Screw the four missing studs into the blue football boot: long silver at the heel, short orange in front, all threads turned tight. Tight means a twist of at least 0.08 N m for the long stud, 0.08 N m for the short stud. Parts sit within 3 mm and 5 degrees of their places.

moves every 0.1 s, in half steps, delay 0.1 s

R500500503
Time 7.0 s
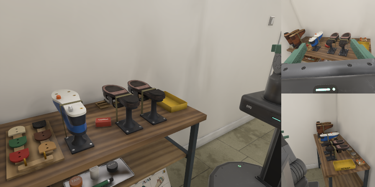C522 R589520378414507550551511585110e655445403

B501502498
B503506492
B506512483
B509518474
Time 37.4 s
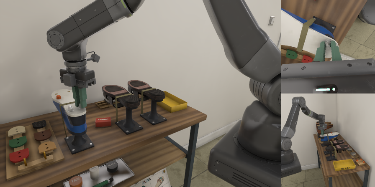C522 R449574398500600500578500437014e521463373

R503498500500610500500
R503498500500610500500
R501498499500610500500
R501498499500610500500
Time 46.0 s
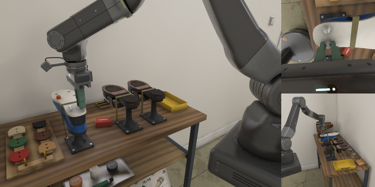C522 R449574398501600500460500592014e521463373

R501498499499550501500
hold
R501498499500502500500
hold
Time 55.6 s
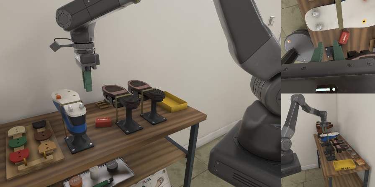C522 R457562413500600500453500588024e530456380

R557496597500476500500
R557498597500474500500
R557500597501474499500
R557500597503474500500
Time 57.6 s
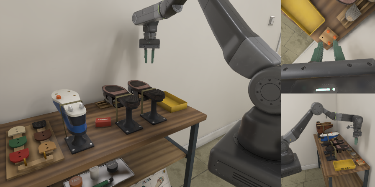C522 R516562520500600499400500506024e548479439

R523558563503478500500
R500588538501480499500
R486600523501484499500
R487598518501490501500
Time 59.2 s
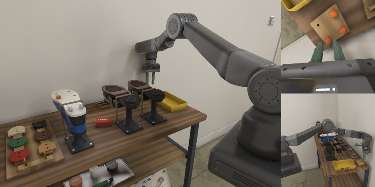C522 R517603537500600500401500487024e543510455

R502526496500502500500
R500516497
R499510499
R500504497
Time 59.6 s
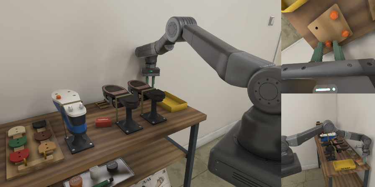C522 R517608537500600500401500488024e543513456

hold
hold
R500498497500500500484
hold
hold
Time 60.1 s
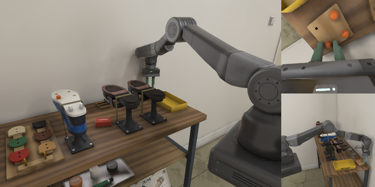C522 R517608537500600500401500488024e543513456

hold
hold
hold
R502484496500500500504
R505466493500498500500
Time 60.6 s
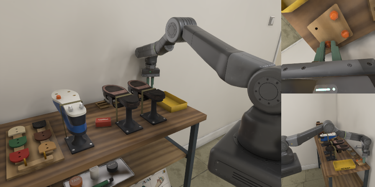C522 R517608537500600500401500488014e543512455

R506440489500494500500
R508418485500488500500
R508404479500478500500
R505402476500470500500
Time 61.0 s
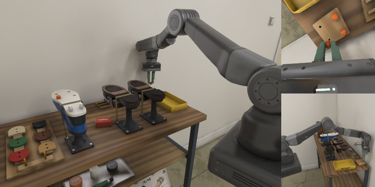C522 R518594535500600500402500481014e545499451

R500410473500464500500
R493424469500462500500
R487436465500462500500
R483444464500462500500
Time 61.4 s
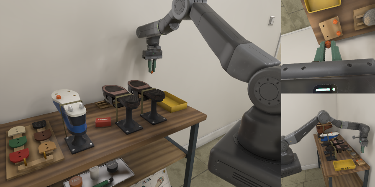C522 R518576529500600500411500455014e546487444

R479452459499462499500
R474458456500462500500
R468466453500462500500
R465472450500462500500
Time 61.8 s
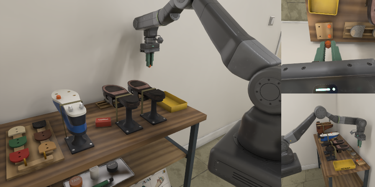C522 R512566520500600500428500431014e545478437

R464478449500462500500
R461484449500462500500
R460490447500462500500
R458494449500462500500
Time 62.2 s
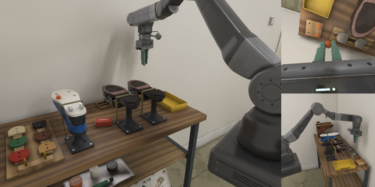C522 R504562510500600500451500413014e542473430

R458496449500462500500
R460498450500464500500
R460498450500464500500
R458498449499462501500
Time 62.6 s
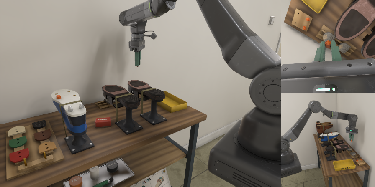C522 R495562499500600500478500403014e539470423

R458498449499462501500
R460498450500462500500
R460498450500462500500
R458498449500462500500
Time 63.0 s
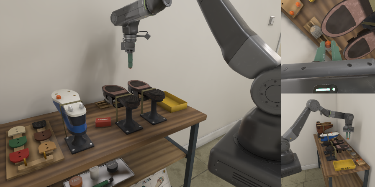C522 R486562488500600500507500400014e535468417

R460498450500462500500
R460498450500462500500
R460498450500462500500
R460498450500462500500
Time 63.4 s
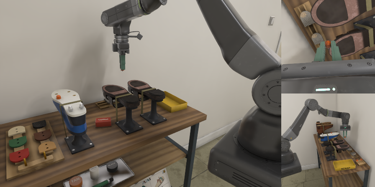C522 R476562477501600500536500407014e531467411

R460498450499462501500
R458498452500462503500
R458498452501462501500
R460500450500464500500
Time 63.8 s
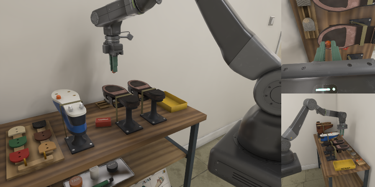C522 R467562466500600500561500421014e528467406

R460500450500464500500
R460498450500462500500
R460498450500462500500
R458498449499462501500
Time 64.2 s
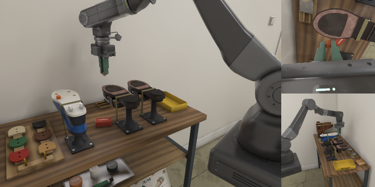C522 R457562455500600500581500442014e523468400

R453498443499462501500
R447498437500462500500
R444502430500466500500
R441502427500472500500
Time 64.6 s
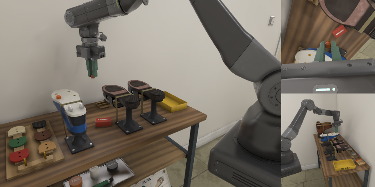C522 R446562442500600500595500467014e518471394

R446502435499482501500
R457504447500490503500
R472508463
R484508479500498500500
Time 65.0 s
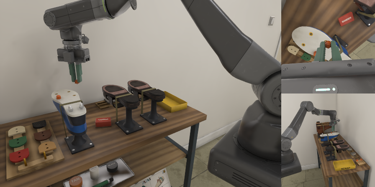C522 R435563429500600500598500479014e512474388

R493506493
hold
hold
hold
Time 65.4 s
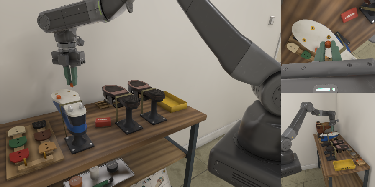C522 R433564427500600500598500480014e511475388

hold
hold
R506498503
hold
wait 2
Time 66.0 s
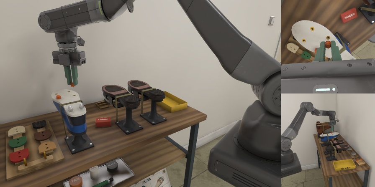C522 R433564428500600500598500480014e512475388

R503504500
R503512500
R503522500
R503526500
R503524500
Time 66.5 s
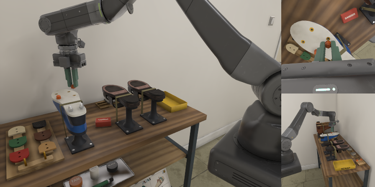C522 R433568428500600500598500480014e510477388

R503520500
R503516500
R504510499
R503506500
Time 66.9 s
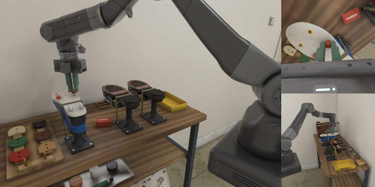C522 R433573428500600500598500480014e509478389

R503504500
R503504500
hold
hold
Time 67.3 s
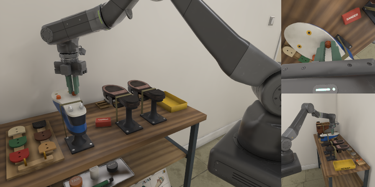C522 R433574428500600500598500480014e509478389

R503500500500522500500
R503500500500550500500
R503500500500576500500
R503500500500596500500
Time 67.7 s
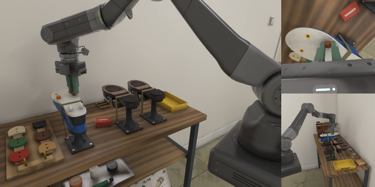C522 R433574428500600500586500448014e509478389

R503500500500606500500
R503500500500608500500
R503500500500608500500
R503500500500608500500
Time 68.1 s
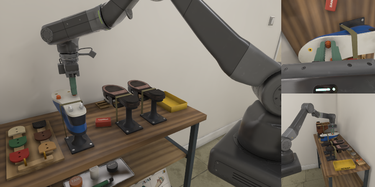C522 R434574428500600500522500402014e509478389

R503500500500608500500
R503500500500608500500
R503500500500608500500
R503500500500608500500
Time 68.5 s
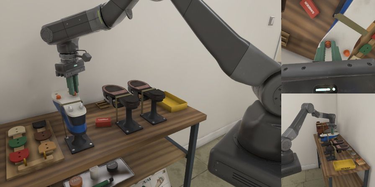C522 R433574427500600500444500417014e509478388

R503500503500608500500
R503500503500608500500
R503500503501608501500
R503500503501608501500
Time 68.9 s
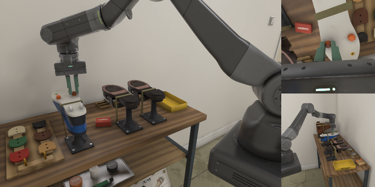C522 R433574427500600500401500483014e509478389

R503498503500608500500
R504498502500608500500
R504498502500608500500
R504498502500606500500
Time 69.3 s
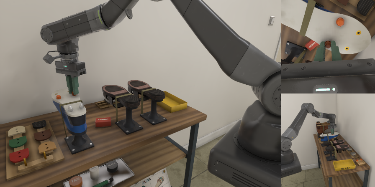C522 R433574427500600499420500560014e509478389

R506498503501606499500
R506498503501604499500
R506498503501586499500
R504498502500564500510
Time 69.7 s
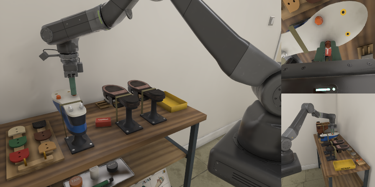C522 R433574427500600500481500598014e509478389

R504498502500536500500
hold
hold
hold
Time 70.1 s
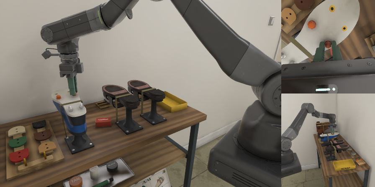C522 R433574428500600500497500600024e509478389

hold
R503498500500494500500
R503498500500464500500
R503498500500430500500
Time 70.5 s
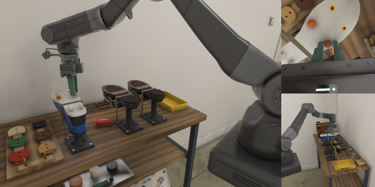C522 R434574428500600500485500599024e509478389

R503498500500408500500
R503498500500396500500
R503498500500390500500
R503498500500390500500
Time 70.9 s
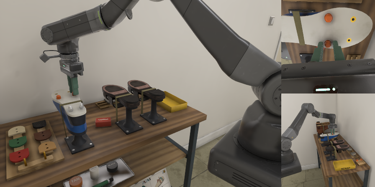C522 R434574428500600500421500562024e509478389

R503498500500390500500
R503498500499390501500
R503498500499390501500
R503498500500390500500
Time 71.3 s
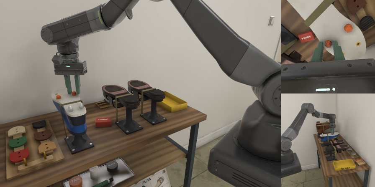C522 R434574428500600500401500483024e509478389

R501498499500392500500
R501498499500392500500
R503498500500390500500
R503498500500390500500
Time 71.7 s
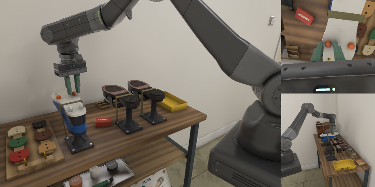C522 R433574428500600500446500416024e509478389

R503498500500390500500
R503498500500390500500
R503498500500390500500
R503498500499390501500
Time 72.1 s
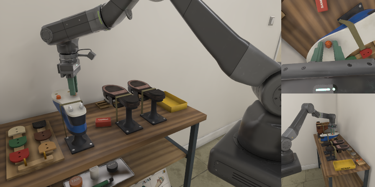C522 R433574428501600500526500404024e509478389

R503498500499390501500
R503498500500390500500
R503498500501390501500
R503498500501392501500
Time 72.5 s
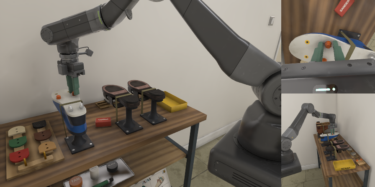C522 R433574428500600500589500455024e509478389

R503496500500392500500
R503498500500392500500
R503498500500400500500
R503498500500416500500
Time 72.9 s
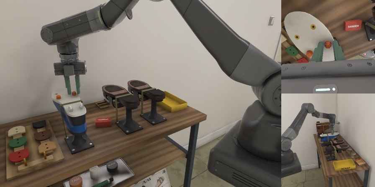C522 R434574428500600500595500532024e509478389

R503498500500450500500
R503498500
hold
R503498500500500500484
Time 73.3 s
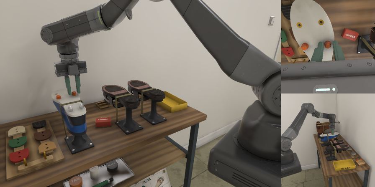C522 R434574428501600500585499553024e509478389

hold
hold
hold
hold
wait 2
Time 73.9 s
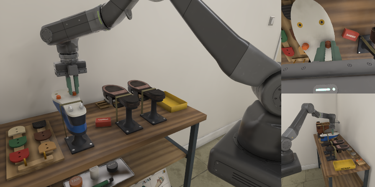C522 R433574428500600500585500553014e509478389

R504498502500500500504
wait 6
R504498502500536500500
R504498502500574500500
R504498502500596500500
R504498502500606500500
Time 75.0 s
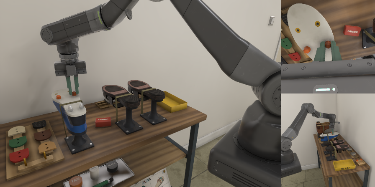C522 R433574428500600500598500520014e509478389

R504498502500610500500
R504498502501610499500
R504498502501610499500
R504498502500612500500
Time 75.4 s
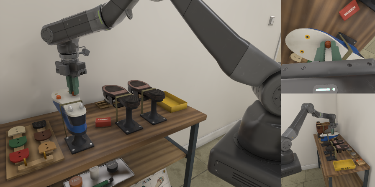C522 R433574428500600500581500441014e509478389

R504498502500610500500
R504498502500610500500
R504498502500610500500
R504498502500610500500
